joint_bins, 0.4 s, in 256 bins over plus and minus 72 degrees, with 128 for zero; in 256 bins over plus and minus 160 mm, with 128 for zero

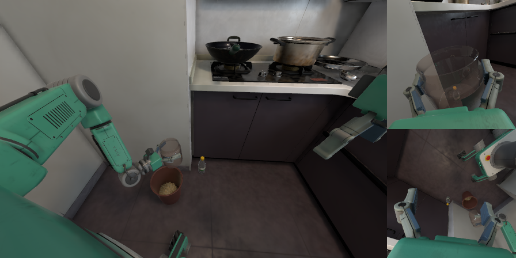R joints 139 33 63 113 -52 -79 25, 399 -168 916, 0 0 -100, -67 74 0, 116. L joints 94 39 11 117 124 -90 -25, 471 311 612, 93 -36 -3, -36 -93 4, 106. Torso joints 95. Base. Head 24 40. Camera 120 36 1107, 70 31 -65, 41 -91 0

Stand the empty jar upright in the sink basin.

128 128 128 128 128 128 128 255 168 124 113 150 115 147 133 213 127 128 128 128 128 128
